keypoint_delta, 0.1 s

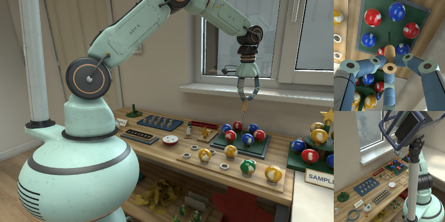R 331 231 829, 1 100 0, 71 -1 70, 15, tips 0 -14 146, 13 9 146, -15 8 147. Base. Camera 450, -1 32 95, 100 4 0

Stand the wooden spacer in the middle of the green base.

R500518500510500510489500490t500511494i485492492m518491490 B500500500
